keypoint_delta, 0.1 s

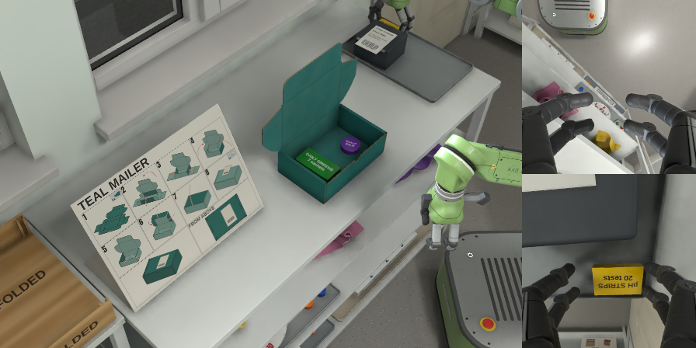R 406 1342 1768, 0 100 0, -73 0 68, 90, tips 18 -52 147, 18 54 146, -18 54 146, -18 -50 147. L 381 1231 874, 0 100 0, 1 0 -100, 37, tips 18 27 131, 18 -26 131, -18 -26 131, -18 27 131. Base. Camera 1370, 0 76 65, 100 0 0

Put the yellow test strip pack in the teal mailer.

R503499496498500503505500497t500499500i500498500m500498500r500496499 L500500499501500496501500505i500499500m500500500r500500500 B500500500
